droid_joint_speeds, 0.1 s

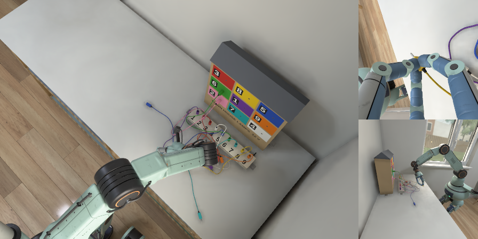R joints 23 35 87 -145 -83 -149, 444 -56 66, -21 65 -73, 25 -69 -68, 2, tips 0 -5 144, 10 2 145, -11 2 145. Torso joints 166. Base. Camera 191 -310 1284, 32 21 -92, 58 -81 1

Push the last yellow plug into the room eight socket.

[0.35, -0.65, 0.52, 0.22, 0.47, 0.10, 0.98, 0.000, 0.000, 0.000, -0.011, 0.011, -0.010, 0.010, 0.000, -0.010, 0.000, 0.000, 0.000, 0.00]
